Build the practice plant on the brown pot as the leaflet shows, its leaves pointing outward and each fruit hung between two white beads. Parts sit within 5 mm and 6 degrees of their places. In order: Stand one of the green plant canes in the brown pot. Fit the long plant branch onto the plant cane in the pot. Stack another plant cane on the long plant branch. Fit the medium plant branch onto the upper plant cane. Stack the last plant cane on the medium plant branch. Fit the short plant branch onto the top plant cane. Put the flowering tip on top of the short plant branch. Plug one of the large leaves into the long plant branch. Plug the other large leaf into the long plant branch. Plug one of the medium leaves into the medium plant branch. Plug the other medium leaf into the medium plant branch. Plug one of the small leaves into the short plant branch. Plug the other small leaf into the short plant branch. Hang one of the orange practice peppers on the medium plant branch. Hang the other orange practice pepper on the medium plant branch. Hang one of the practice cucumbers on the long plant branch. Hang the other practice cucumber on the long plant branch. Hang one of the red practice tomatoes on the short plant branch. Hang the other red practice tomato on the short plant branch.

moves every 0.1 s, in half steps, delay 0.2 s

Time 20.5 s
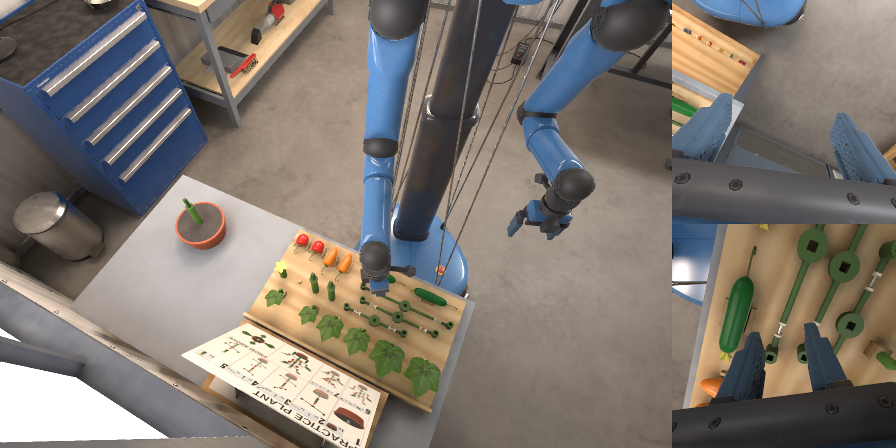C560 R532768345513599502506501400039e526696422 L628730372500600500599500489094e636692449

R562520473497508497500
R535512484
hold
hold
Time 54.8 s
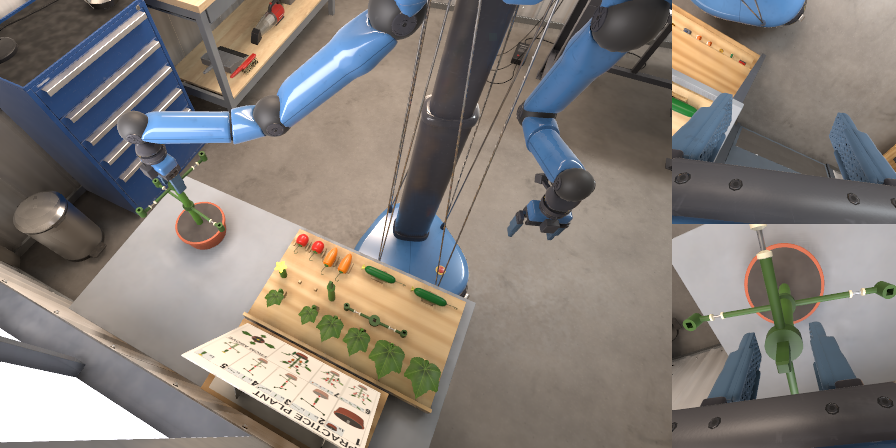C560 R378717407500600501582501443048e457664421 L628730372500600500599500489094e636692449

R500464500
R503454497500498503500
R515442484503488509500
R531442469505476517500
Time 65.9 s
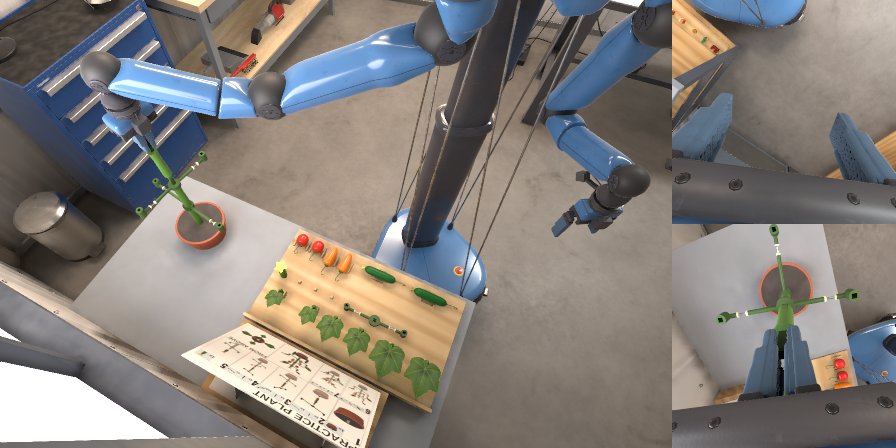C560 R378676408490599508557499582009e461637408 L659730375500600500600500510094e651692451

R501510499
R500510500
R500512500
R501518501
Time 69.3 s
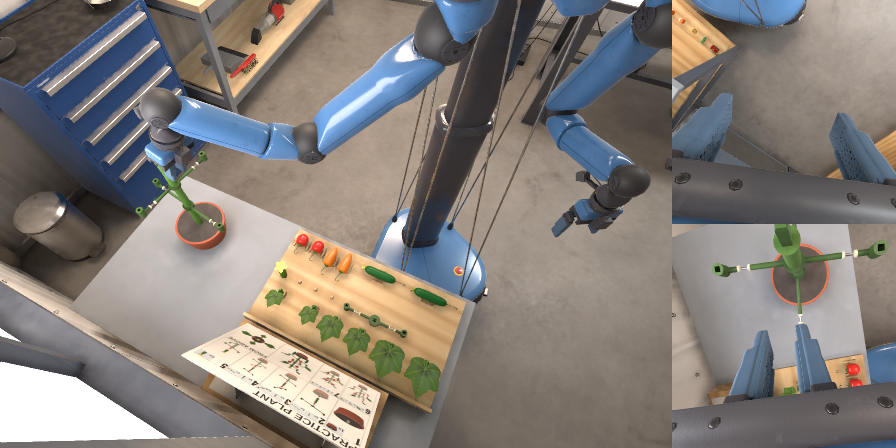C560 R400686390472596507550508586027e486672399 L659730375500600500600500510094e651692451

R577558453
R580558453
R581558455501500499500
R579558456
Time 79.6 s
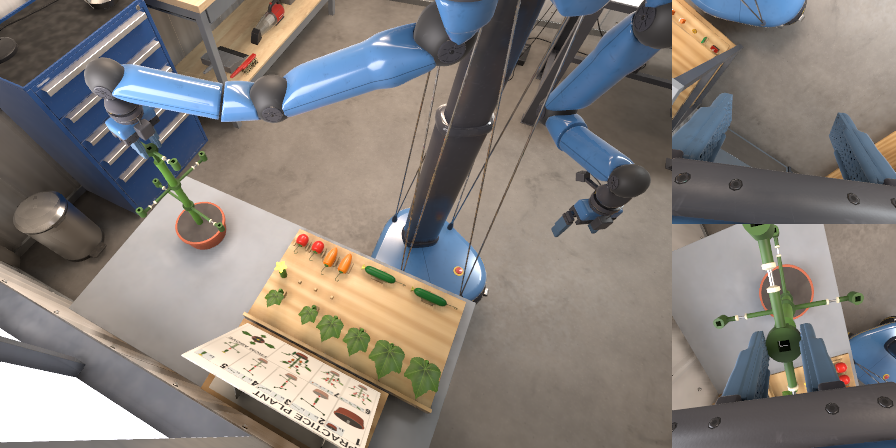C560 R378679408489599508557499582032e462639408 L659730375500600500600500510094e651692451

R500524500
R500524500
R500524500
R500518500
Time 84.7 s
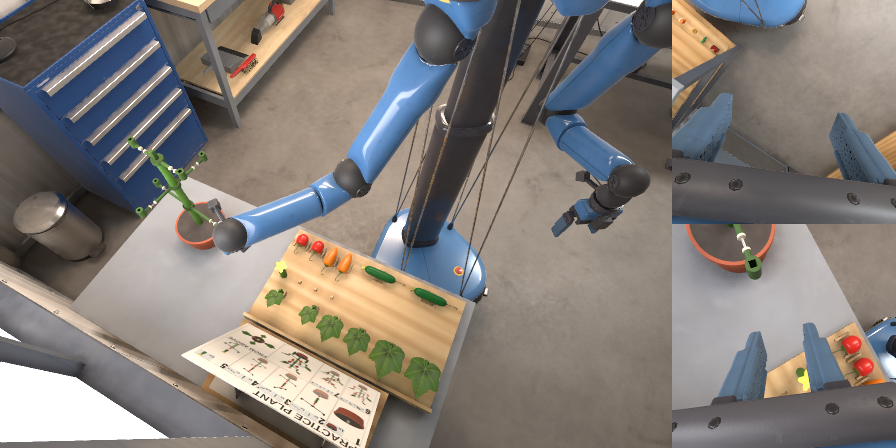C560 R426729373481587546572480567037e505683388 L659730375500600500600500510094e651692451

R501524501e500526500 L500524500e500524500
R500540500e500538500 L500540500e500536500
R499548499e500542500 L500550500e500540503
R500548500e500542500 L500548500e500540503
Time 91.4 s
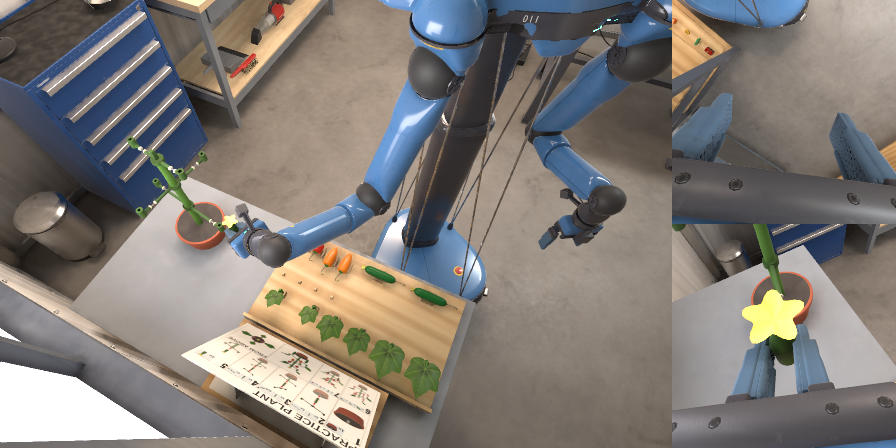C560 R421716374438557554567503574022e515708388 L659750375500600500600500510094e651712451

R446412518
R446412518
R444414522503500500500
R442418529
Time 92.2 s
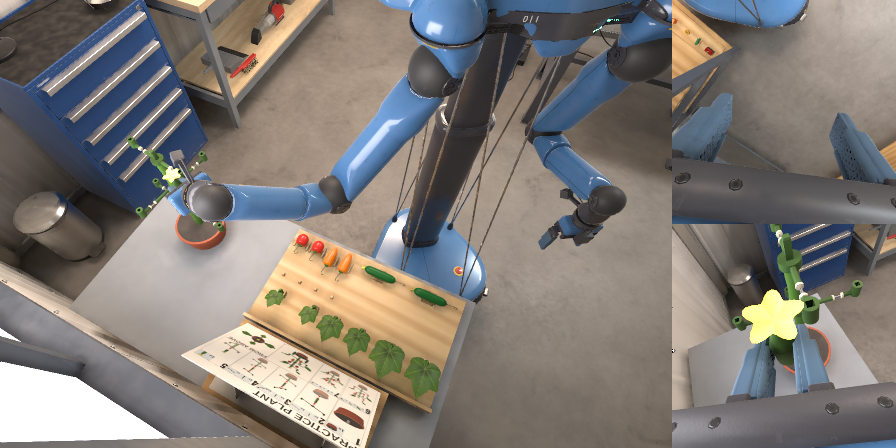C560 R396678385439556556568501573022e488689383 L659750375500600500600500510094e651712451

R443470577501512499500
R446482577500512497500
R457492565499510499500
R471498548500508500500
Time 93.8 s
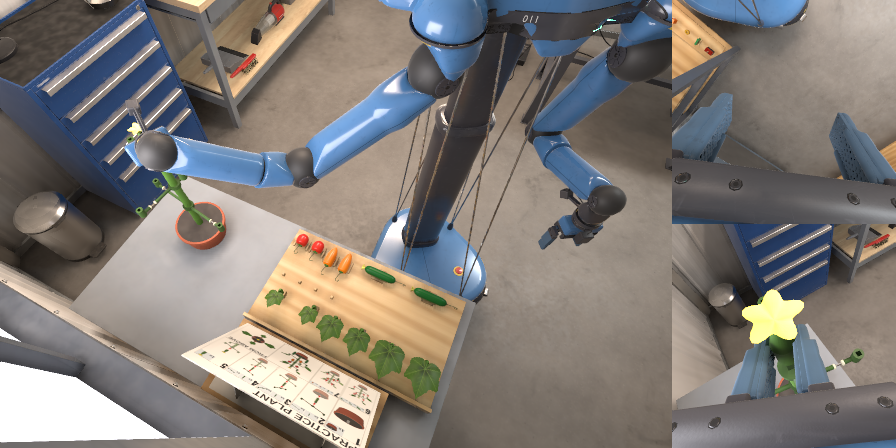C560 R377673409448558563577500564022e475678392 L659750375500600500600500510094e651712451

R500512500
R500516500
R501522499
R501524499
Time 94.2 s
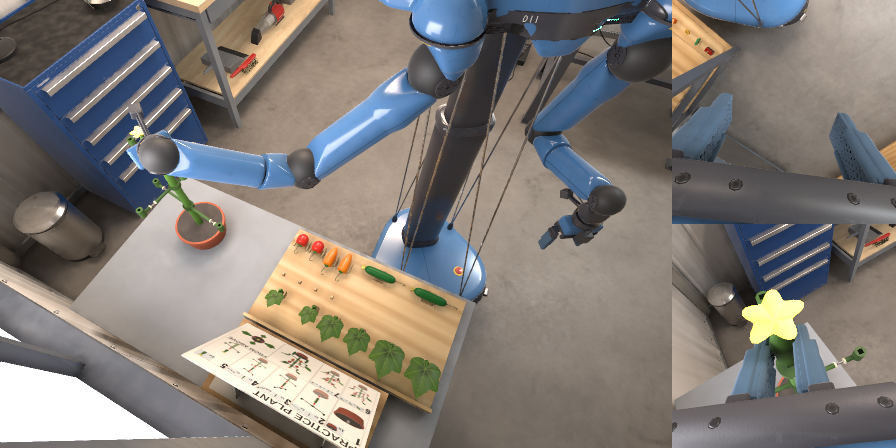C560 R377676409448558563577500564022e476679392 L659750375500600500600500510094e651712451

R500522500
R500518500
R500510500
R500504500
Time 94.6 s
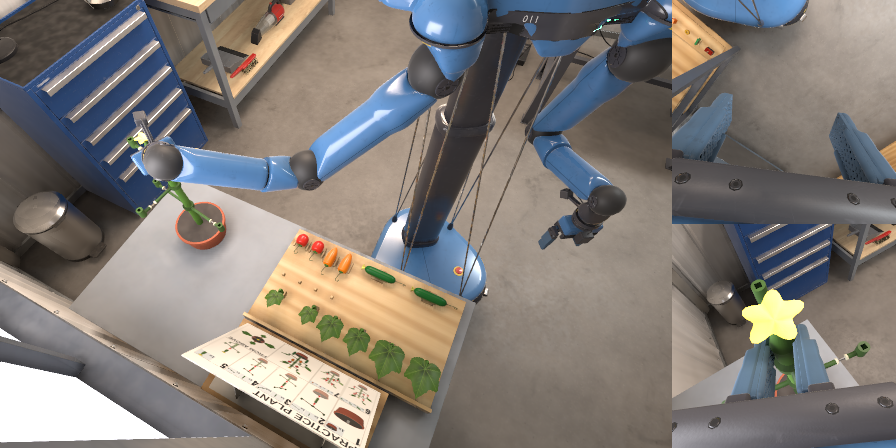C560 R377681409448558563577500564022e478681392 L659750375500600500600500510094e651712451

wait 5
R500502500
hold
hold
R499502501500500500515
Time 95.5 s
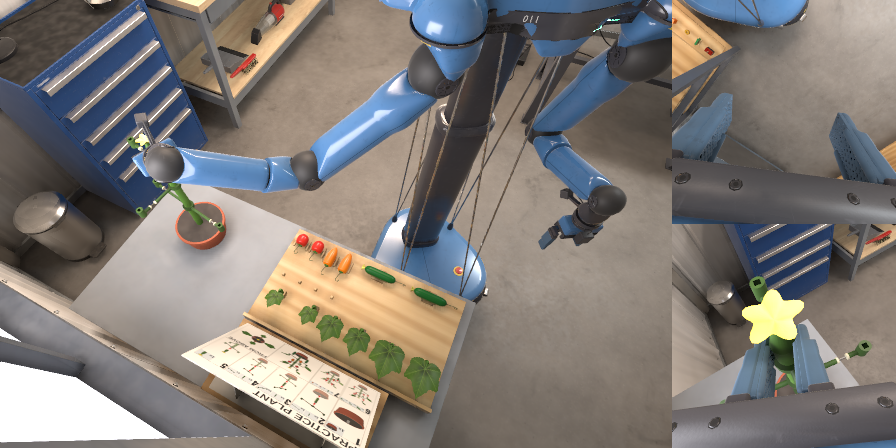C560 R377682409447557563577500564022e478681392 L659750375500600500600500510094e651712451

hold
hold
R500502500
hold
hold
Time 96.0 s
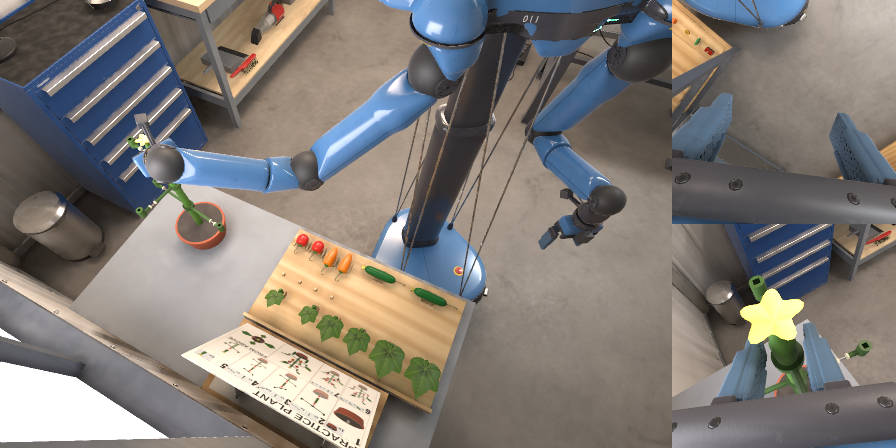C560 R377682409447557563577500564037e478682392 L659750375500600500600500510094e651712451

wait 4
R500498500
hold
hold
hold
R506494495
R510488488
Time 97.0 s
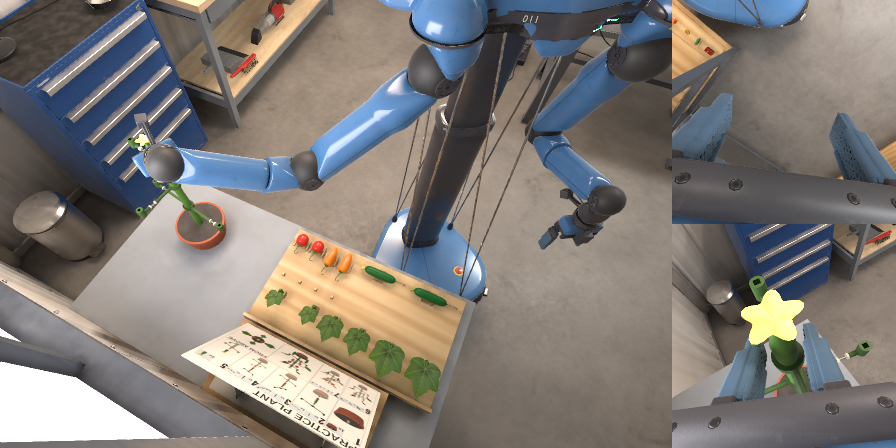C560 R377682409447557563577500564037e478682392 L659750375500600500600500510094e651712451

R518480478
R527472470499500501500
R547476454493500510500
R564484440484502518500
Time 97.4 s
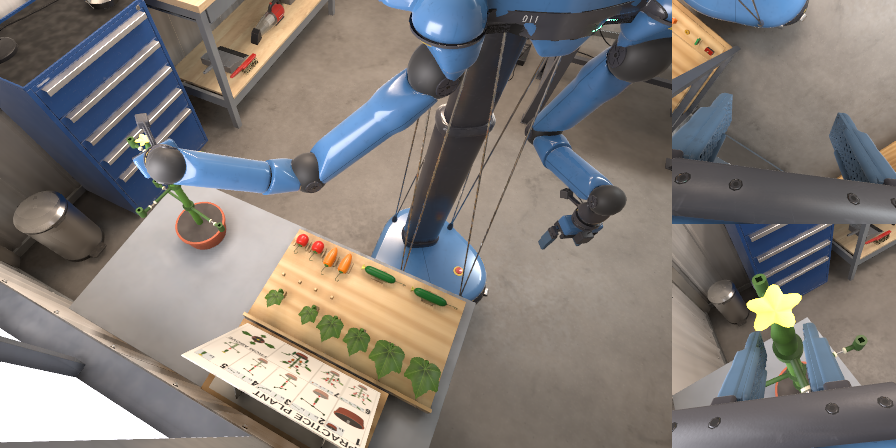C560 R381678404447557562577501564037e479682390 L659750375500600500600500510094e651712451

R575500433478504520500
R578516431474506519540
R575534431471508516540
R569546430471508513540
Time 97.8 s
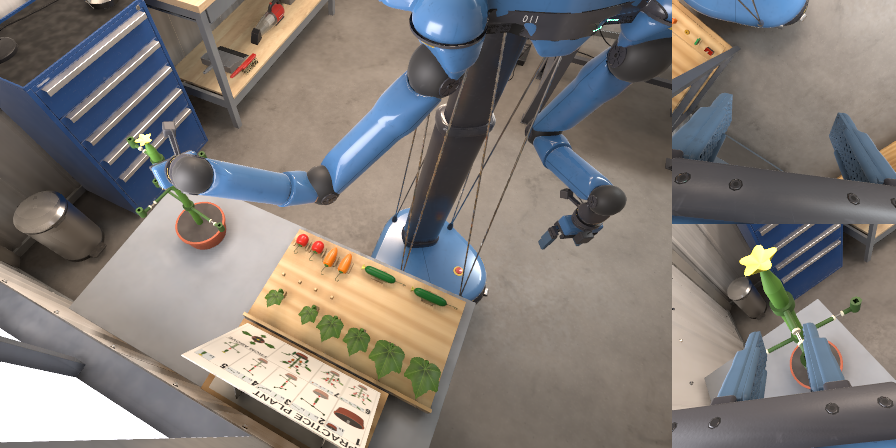C560 R397677390440559554576522561037e489691385 L659750375500600500600500510094e651712451

R566554433471510510540
R566560433469512507540
R565564434469512505539
R563564436469512502500
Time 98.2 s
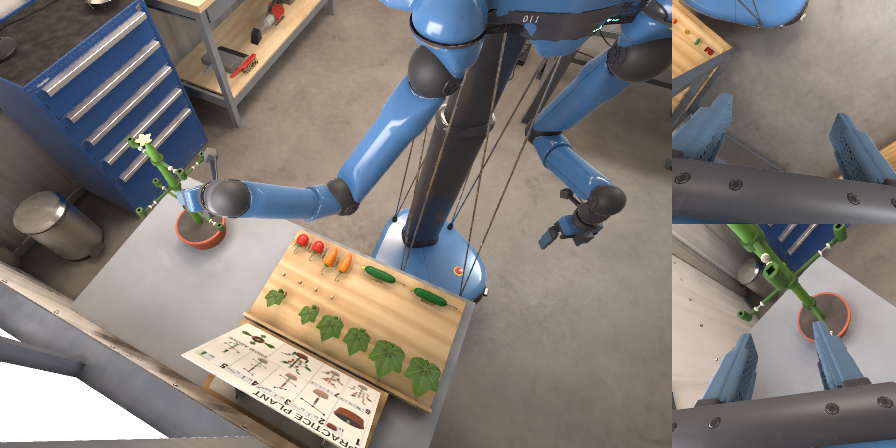C560 R412689375438565545578541548069e501699383 L659750375500600500600500510094e651712451

R563566436469512499500
R565566437470514498500
R565566437470514495500
R565566437472514493500
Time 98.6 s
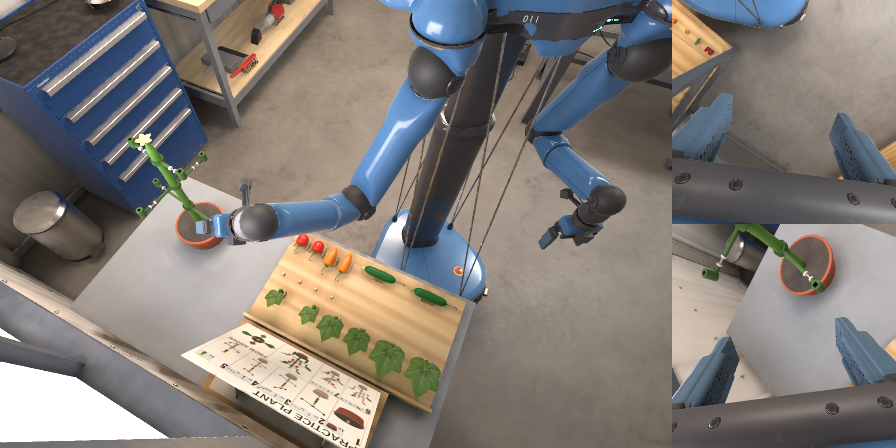C560 R426703361442573535581551529094e511704383 L659750375500600500600500510094e651712451

R567564437473514492500
R569562439472514490500
R572560439474512489500
R573558438475512488500
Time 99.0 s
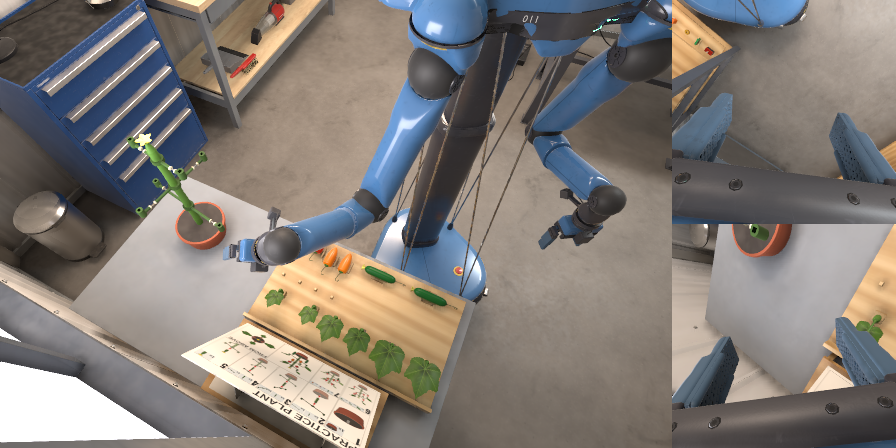C560 R441718347449583524586550510094e519707383 L659750375500600500600500510094e651712451

R574556439477514484500
R577552439479514484500
R580550439479514484500
R581548441481514482500
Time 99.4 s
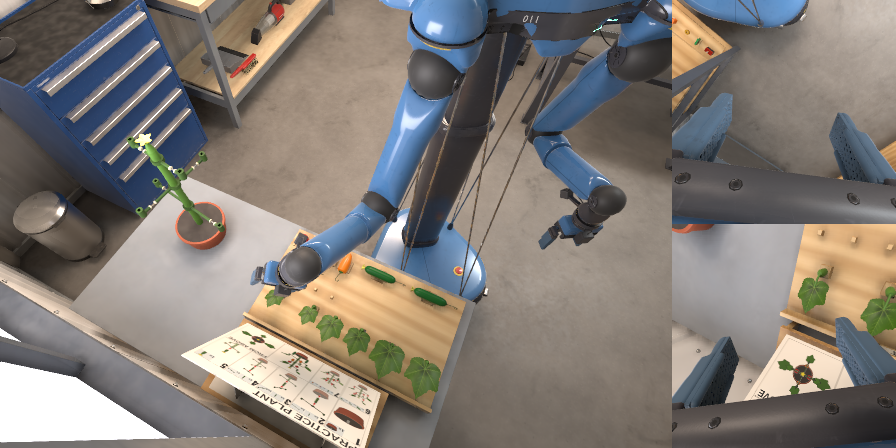C560 R457730333460591514591541492094e525709383 L659750375500600500600500510094e651712451

R583544442485514481500
R586542442488512481500
R587540444491512481500
R590538447494514479500
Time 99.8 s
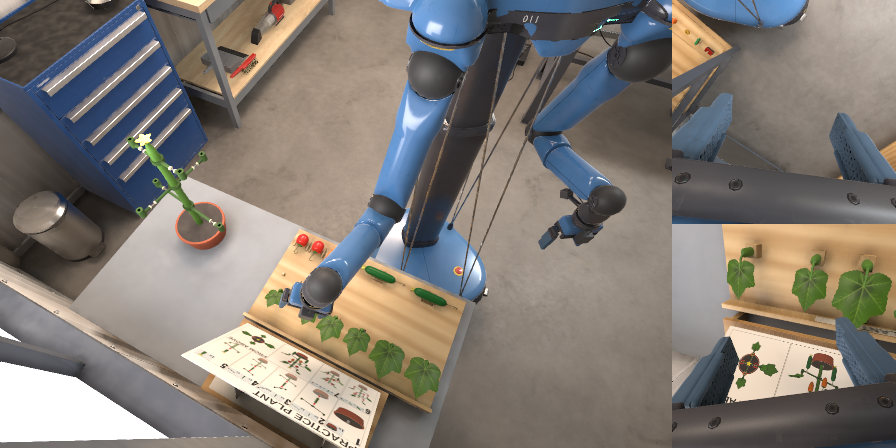C560 R476740320474596507594527478094e529710382 L659750375500600500600500510094e651712451

R591536448497514479500
R592534452501514477500
R595534455506514478500
R596534460511512476500
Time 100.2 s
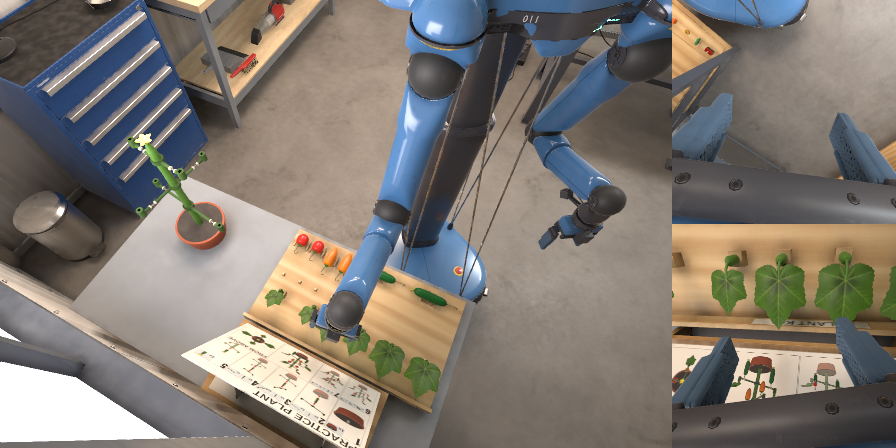C560 R496749309490599507594512468094e532708377 L659750375500600500600500510094e651712451

R595536467516512477500
R590536471523512478500
R581536479526510481500
R567532487528508483500
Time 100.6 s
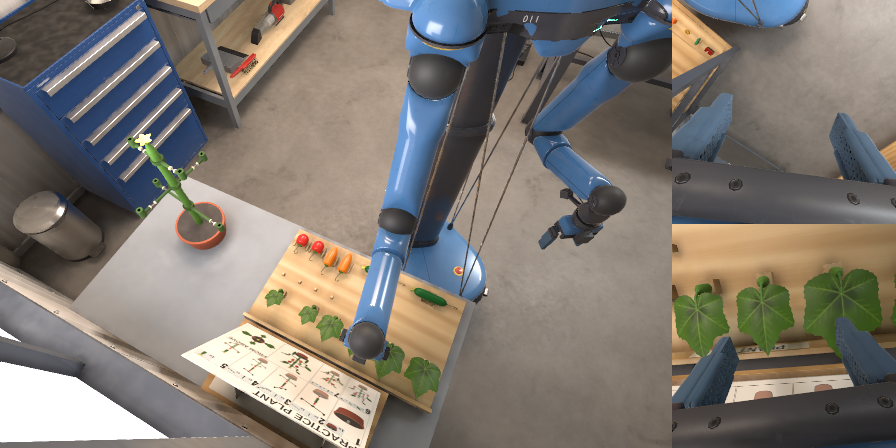C560 R517757301507598520591502459094e534703366 L659750375500600500600500510094e651712451

R550526495525506485500
R534520498520504489500
R517510501
R504502502501500499500
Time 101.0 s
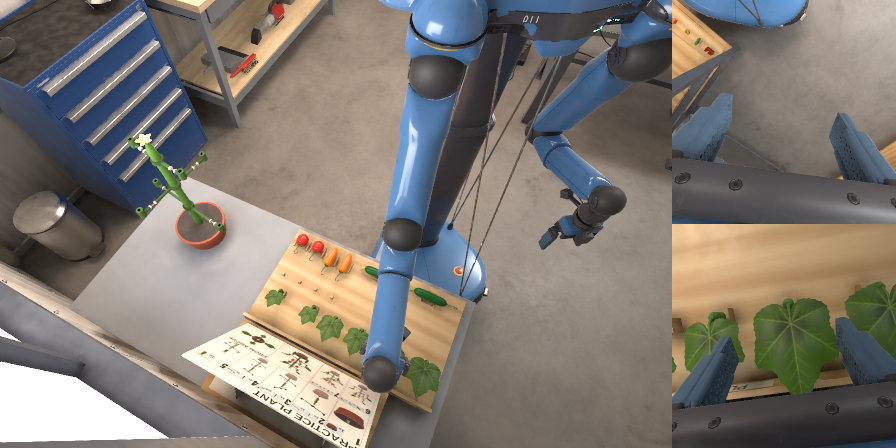C560 R529764300519591538589500455094e534694354 L659750375500600500600500510094e651712451

R500500503
hold
R500502500
R503514506
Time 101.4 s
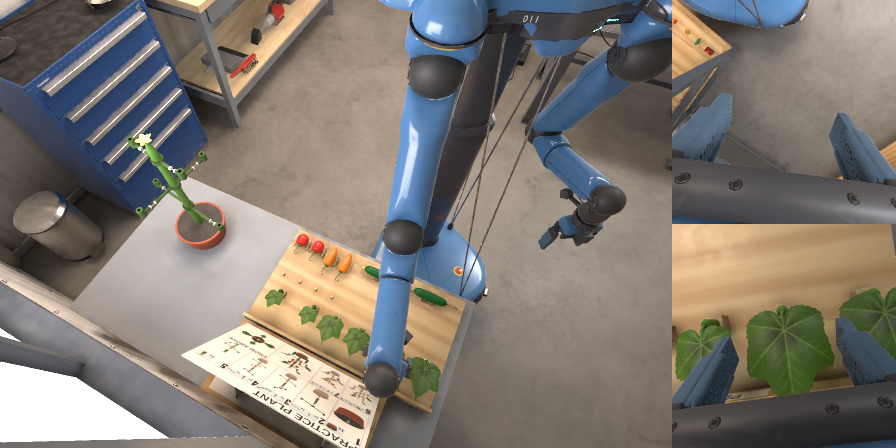C560 R530764300519590539589500455094e534694353 L659750375500600500600500510094e651712451

R505528514501498499500 L500500500
R506538519
R508538517
R507530513
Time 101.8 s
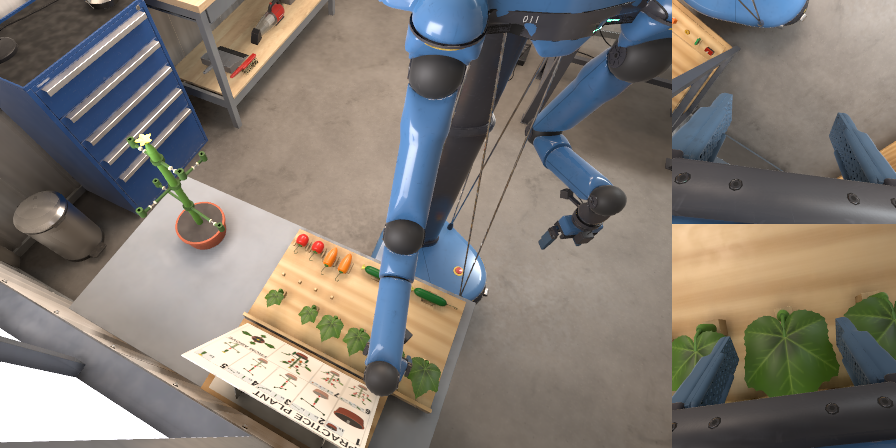C560 R531769302520590540590500456094e535694354 L659750375500600500600500510094e651712451

R505518509
R504508504
hold
R500500500
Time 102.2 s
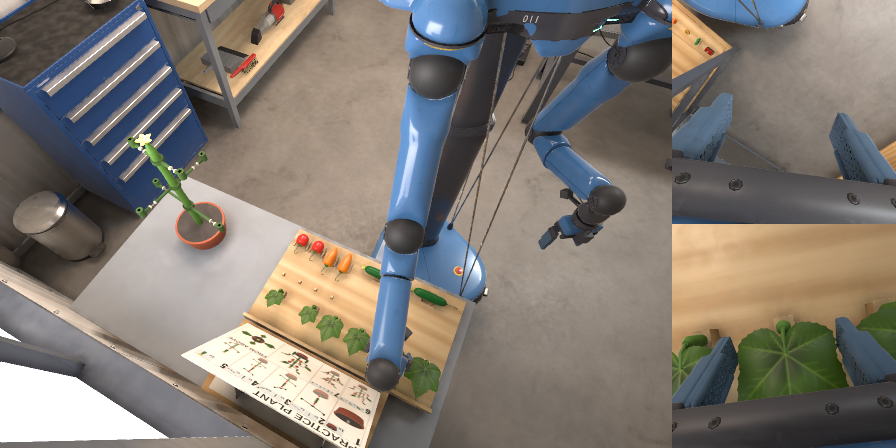C560 R532774304520590540590500456094e535695355 L659750375500600500600500510094e651712451

R500500500500500500460
R499500501500500500460
R499500499500500500460
R500500500
R500498500500500500460
R500498500500500500490
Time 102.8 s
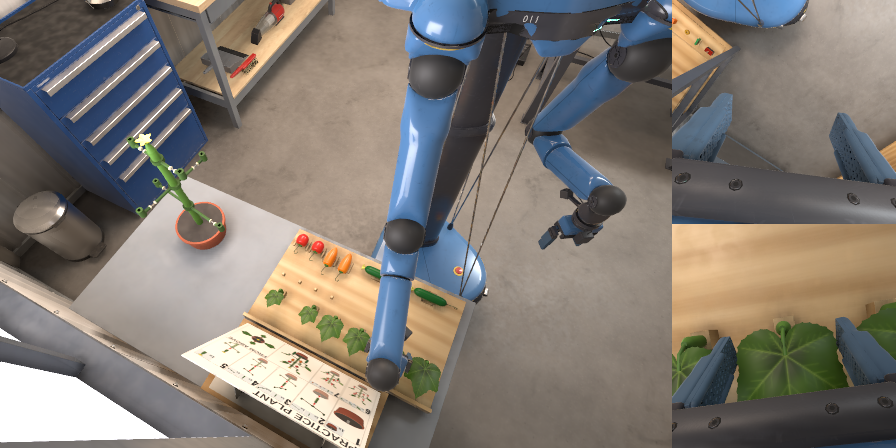C560 R532774304520590540590500456087e535695355 L659750375500600500600500510094e651712451

R500500500500500500490
R500500500500500500490
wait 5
R500490500
R500478500
R500464500
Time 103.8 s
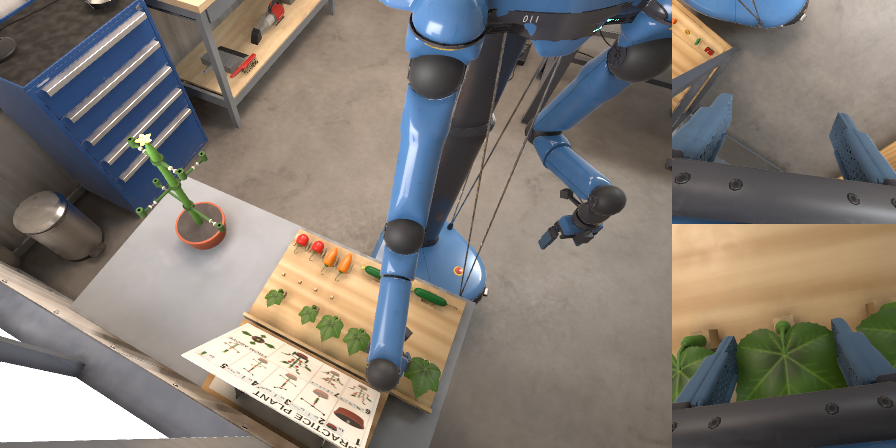C560 R532774304520590540590500456086e535695355 L659750375500600500600500510094e651712451

R499456501497500500500
R494460500484500504500
R486466499473498509500
R473464503468494510500
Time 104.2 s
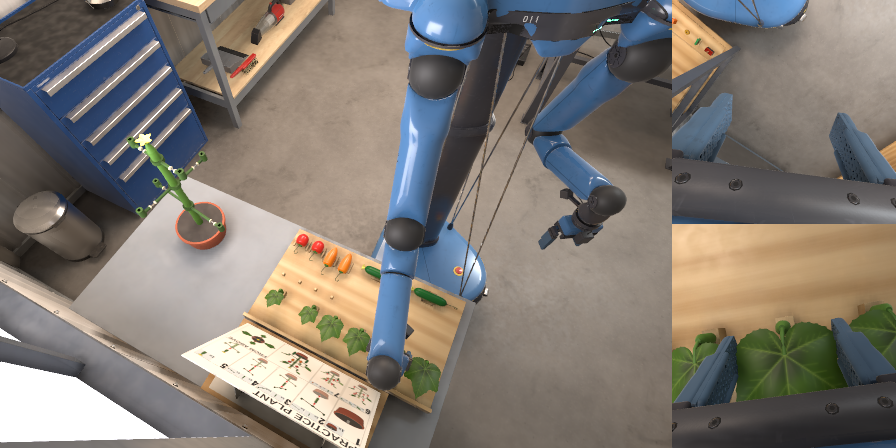C560 R532766304519591537590499456086e536700361 L659750375500600500600500510094e651712451

R460460510467492512500
R444456516468488513500
R431454520473482515500
R420454528478478518500
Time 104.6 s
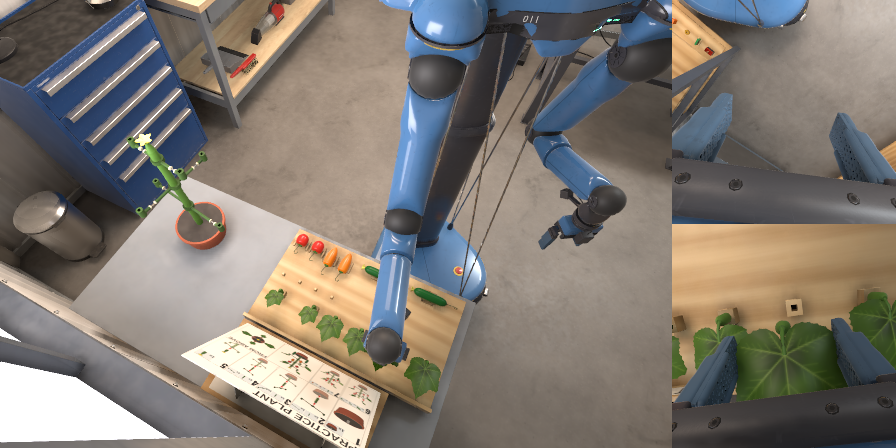C560 R525758305510598514592496461086e537708376 L659750375500600500600500510094e651712451

R412456535482476519500
R407460540485474519500
R405464545491474519500
R406468546495472518500
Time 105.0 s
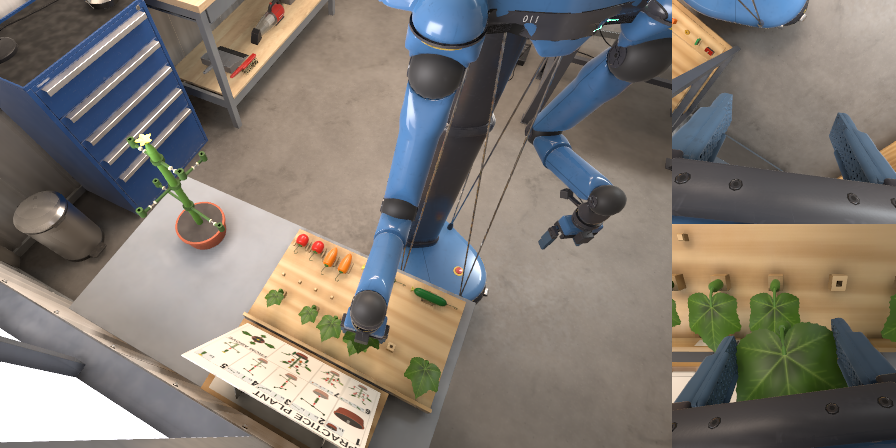C560 R507747312497600498597503477086e536712386 L659750375500600500600500510094e651712451

R408472550499472520500
R407476553504472519500
R409478558505470517500
R410478562508468517500
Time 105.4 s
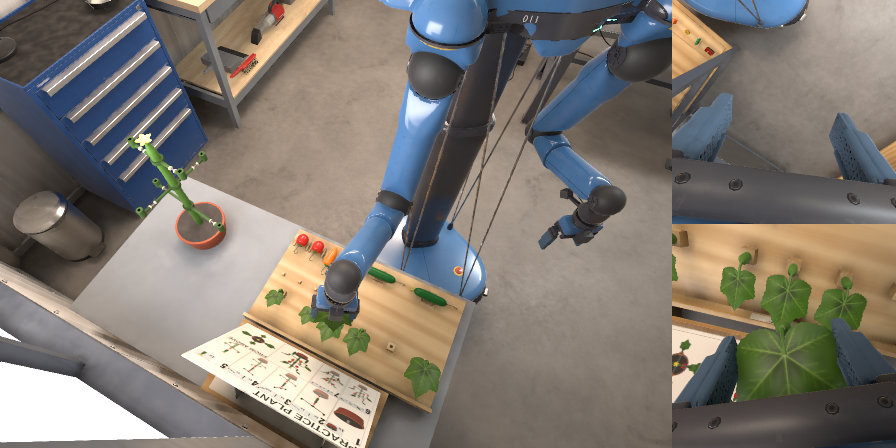C560 R486741322484598492599516498086e533713391 L659750375500600500600500510094e651712451

R413480562511470517500
R416480565514470515500
R415480568515470513500
R418480571517470512500
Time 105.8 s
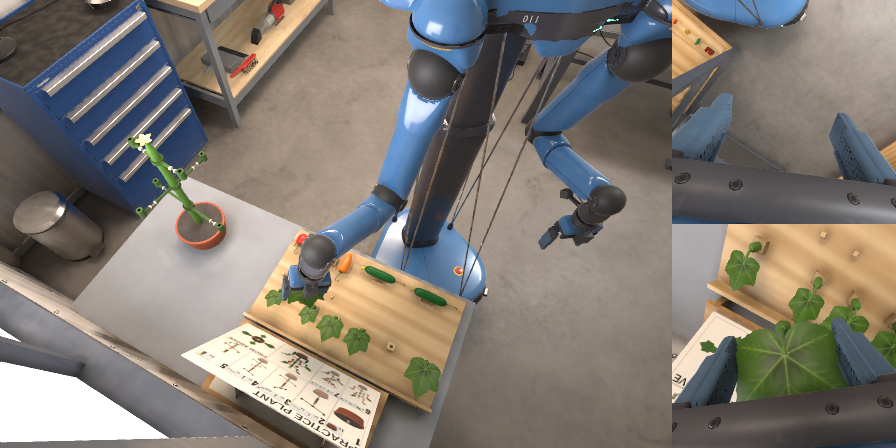C560 R467736336474596494594527522086e530713394 L659750375500600500600500510094e651712451

R420480572518470511500
R422480572520470506500
R424478574521470505500
R424478576523472504500
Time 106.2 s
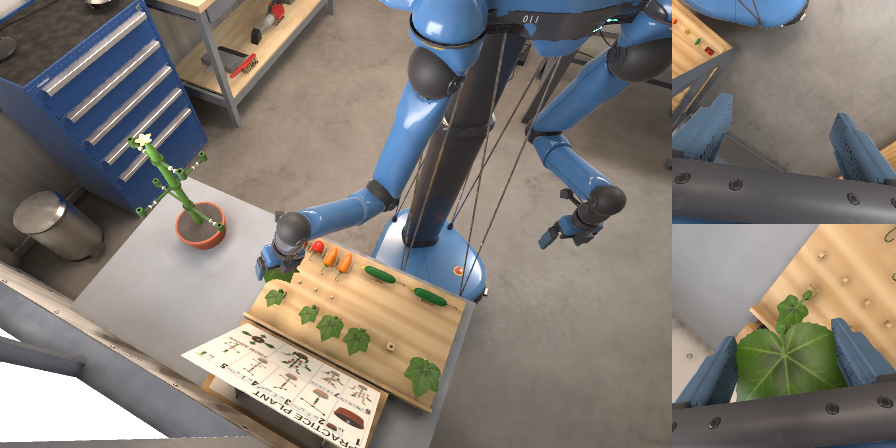C560 R449732352468595499583529547086e524712396 L659750375500600500600500510094e651712451

R424478574524474502500
R422478572525476501500
R420480569526476498500
R418482565526480495500
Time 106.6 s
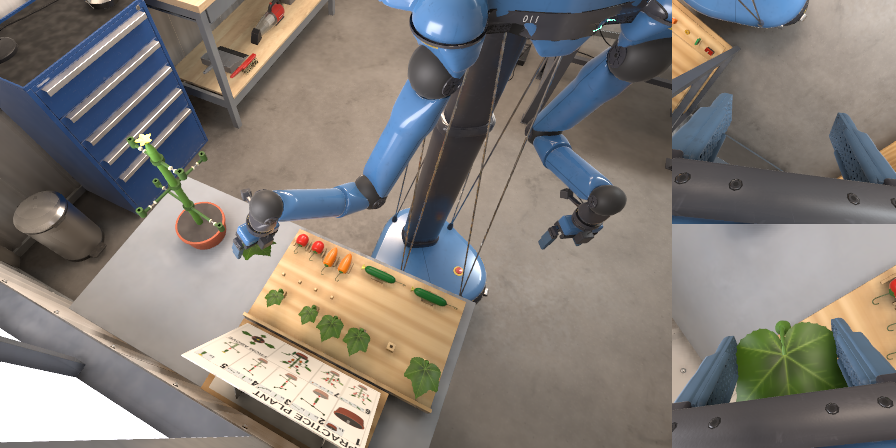C560 R432727368466594508571520568086e514709396 L659750375500600500600500510094e651712451

R421486559524482497500
R435490544520486498500
R451494532514492498500
R474502516507496499500
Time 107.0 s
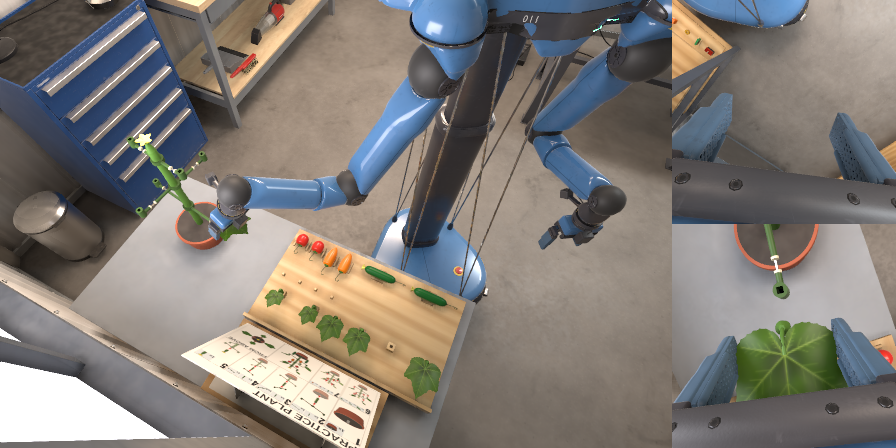C560 R415724382466592520560505580086e501703396 L659750375500600500600500510094e651712451

R494510503
R501508499
hold
hold
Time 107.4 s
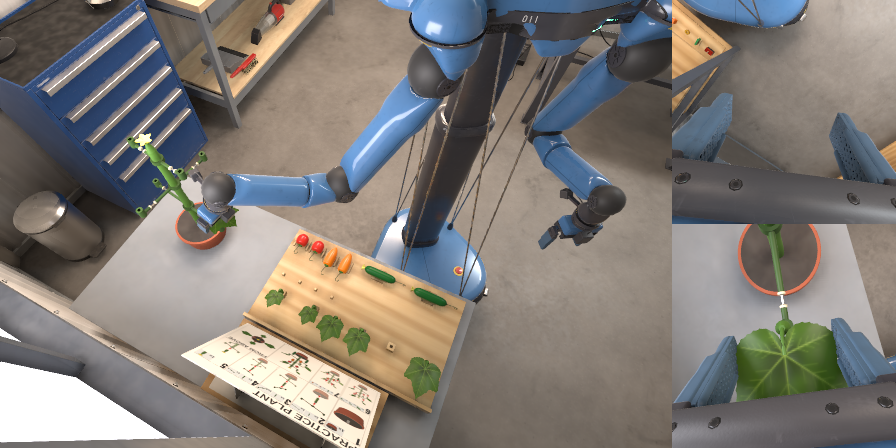C560 R410725385467591523557500582086e499702396 L659750375500600500600500510094e651712451

hold
R499506499
R497510500499500501500
R499512501
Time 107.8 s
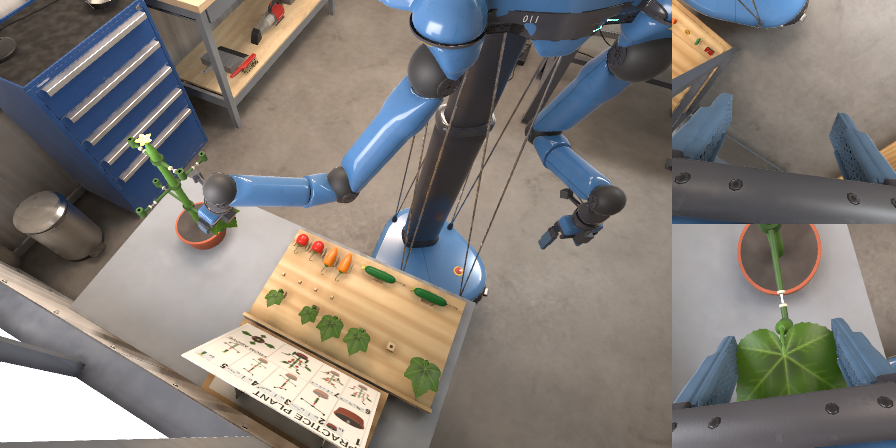C560 R410725385467591523557500582086e499702396 L659750375500600500600500510094e651712451

R500510500
R500510500
R500512500
R501520501500498500500
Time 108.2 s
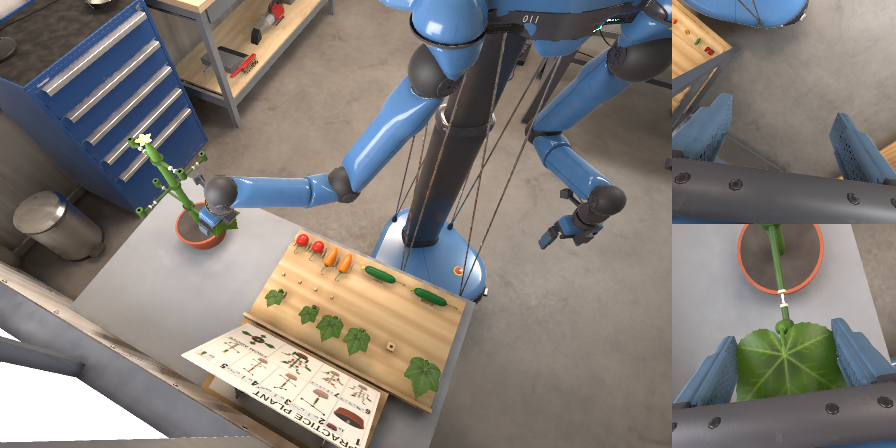C560 R409728385466591523557501582086e500702396 L659750375500600500600500510094e651712451

R501524501
R501518501
R500508500
R500502500
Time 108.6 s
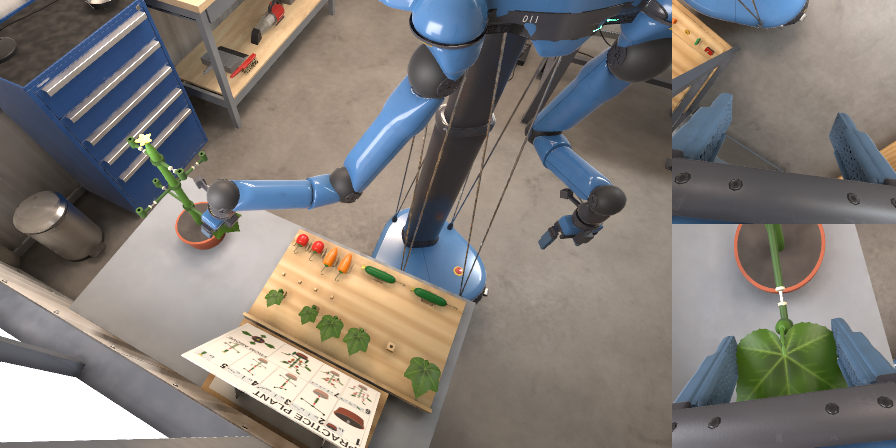C560 R410732385466591522557501582086e502703397 L659750375500600500600500510094e651712451

hold
hold
R500500500500500500510
hold
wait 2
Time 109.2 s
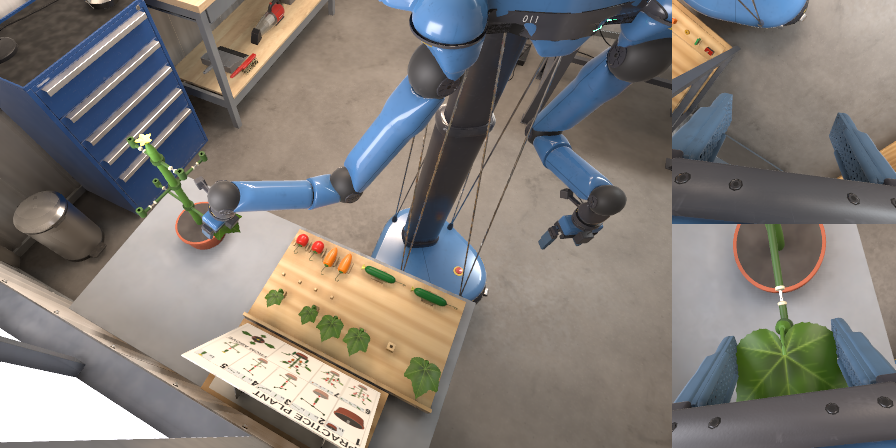C560 R410733385466591522557501582087e502703397 L659750375500600500600500510094e651712451

hold
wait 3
R504490499
R507480496
R512468492
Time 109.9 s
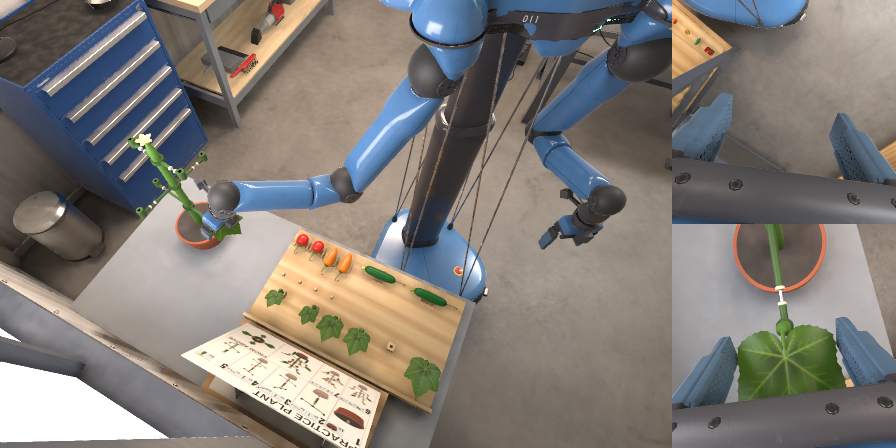C560 R410733385466591522557501582094e502703397 L659750375500600500600500510094e651712451

R520458487500498500500
R539454472500488500500
R560458455500478500500
R577478445500472500500
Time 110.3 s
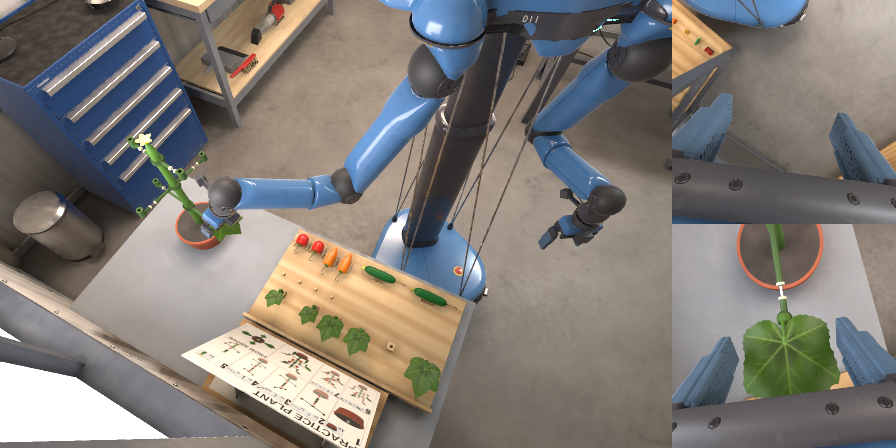C560 R413725382465591522555501583094e503704396 L659750375500600500600500510094e651712451

R586500439500470497500
R589514437500470494500
R589520437500470494500
R589526437502468493500
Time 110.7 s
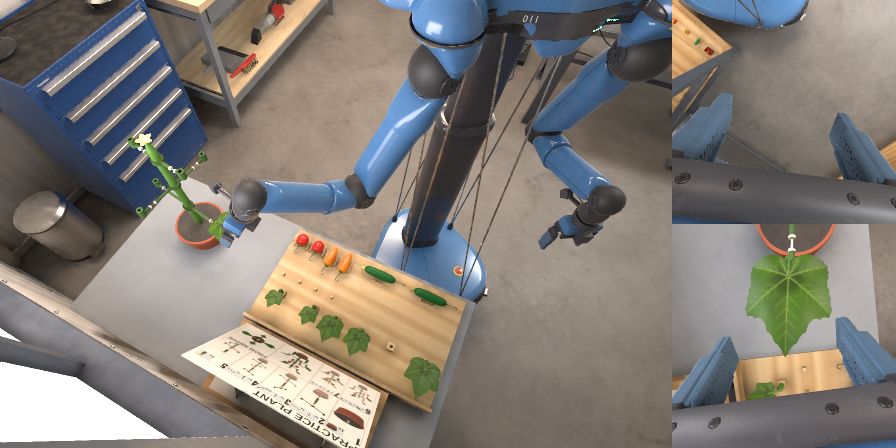C560 R431721370462591514536501593094e515709395 L659750375500600500600500510094e651712451

R589530437502468493500
R587530438502468493500
R589530440502466490500
R589532440502466490500
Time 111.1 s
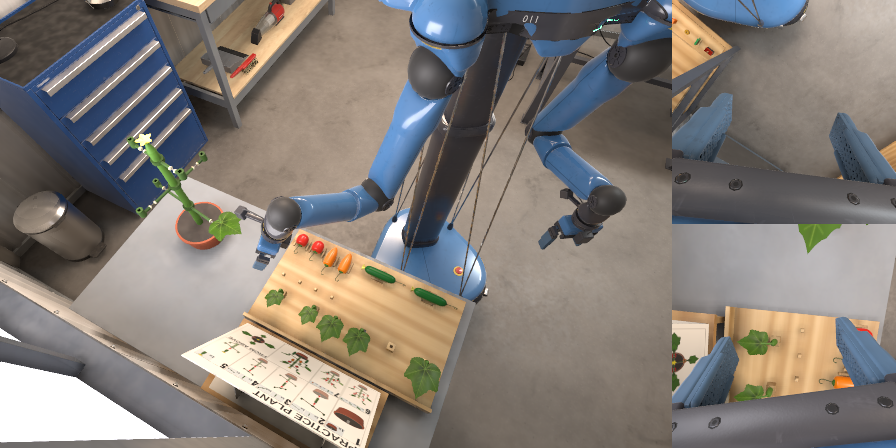C560 R450727356464593506513499599094e527713396 L659750375500600500600500510094e651712451

R589532440503468492500
R591532440503468492500
R590530441503466492500
R590530441503466492500
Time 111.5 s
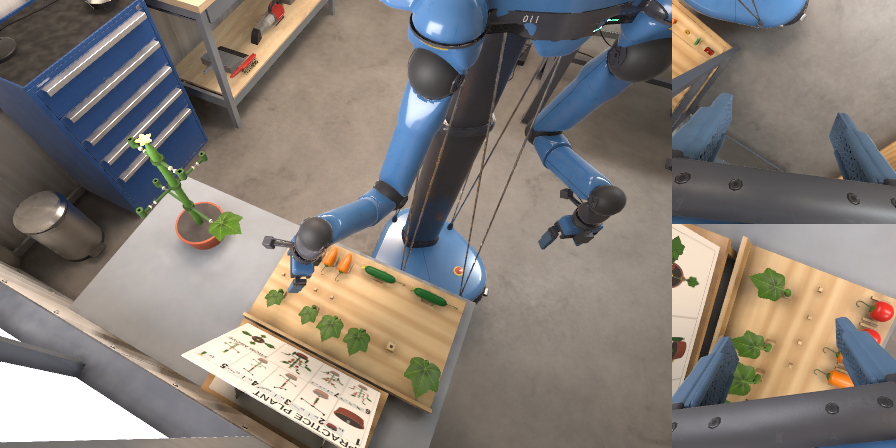C560 R470733343468595500488496599094e535715397 L659750375500600500600500510094e651712451

R589530440505468490500
R590530441505468490500
R590530441505468490500
R590530441505468490500
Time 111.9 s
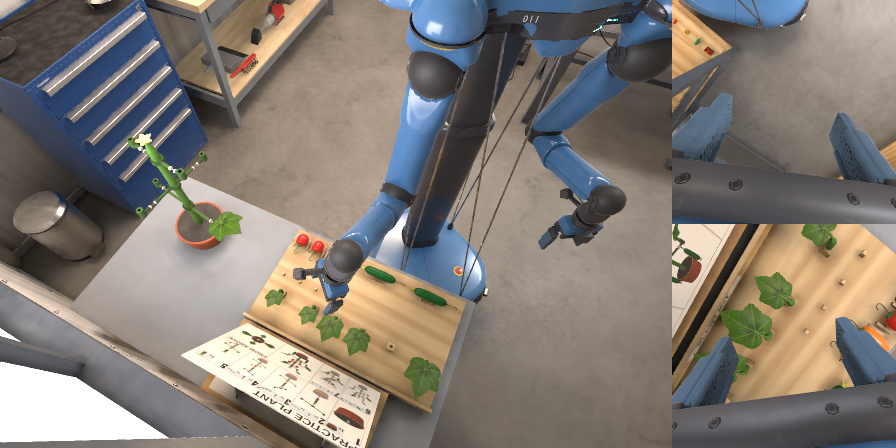C560 R489740330475597496463494593094e539715397 L659750375500600500600500510094e651712451

R590528441505470490500
R591528442505470490500
R591528442505470490500
R591528442506470489500
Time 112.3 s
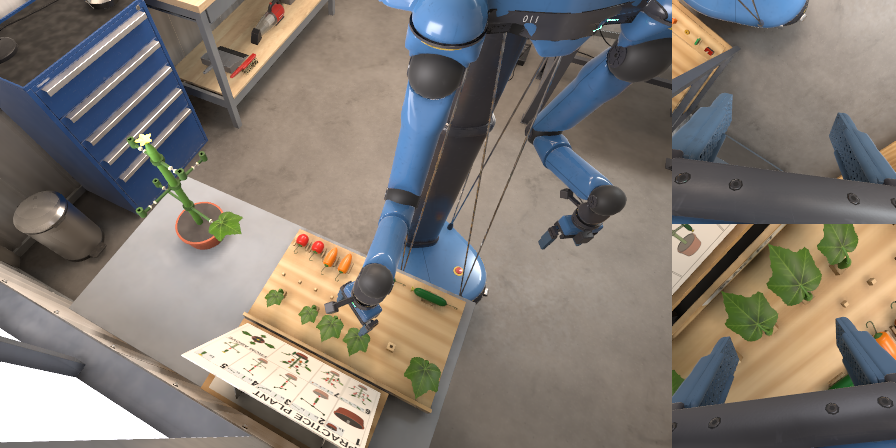C560 R509746317482598495442493581094e541714392 L659750375500600500600500510094e651712451

R591528442506472489500
R591530442506472489500
R591530445506474489500
R590530447506474489500
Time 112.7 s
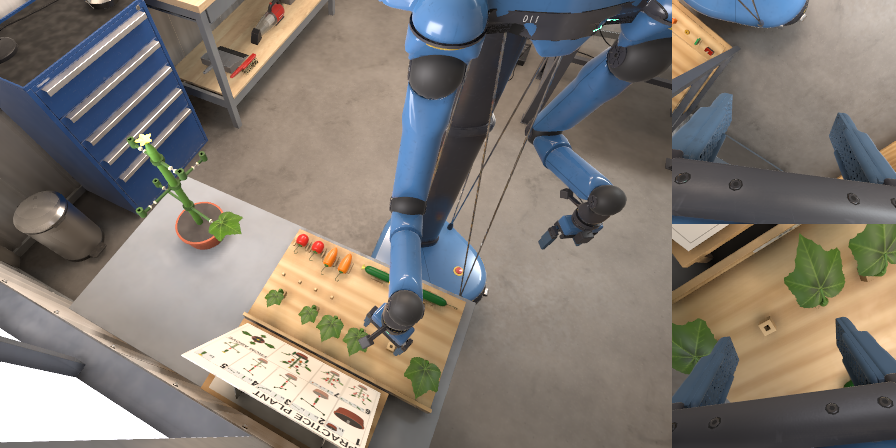C560 R530753305490599497425494566094e544712382 L659750375500600500600500510094e651712451

R585530448506476489500
R571528456506478489500
R556524467505482490500
R530514483502490493500
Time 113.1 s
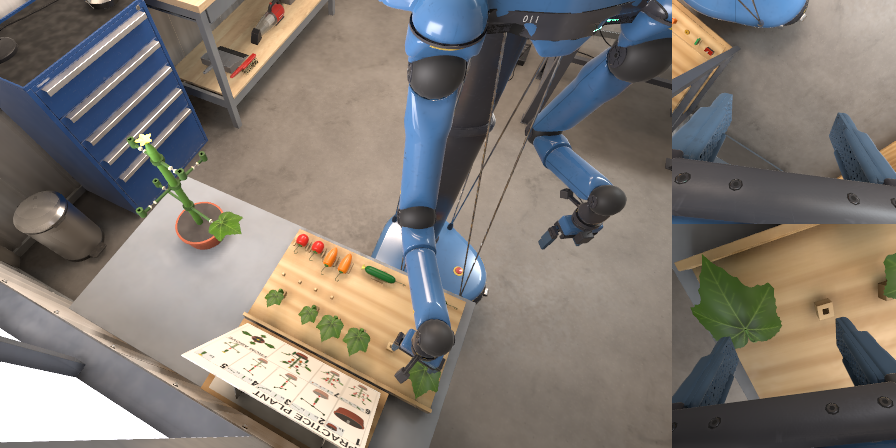C560 R549760293498600502414497550094e548707371 L659750375500600500600500510094e651712451

hold
hold
hold
R500516500
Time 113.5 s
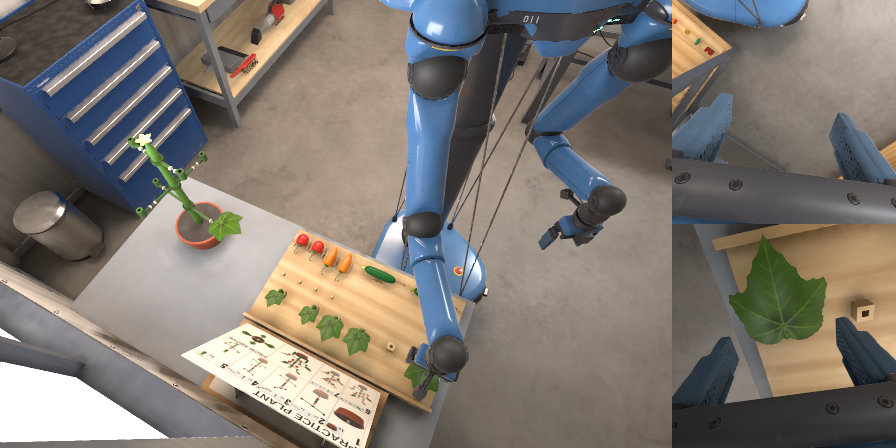C560 R554762290501600504410500544094e549705368 L659750375500600500600500510094e651712451

R501534499
R501542501
R501540501497500500500
R501530501
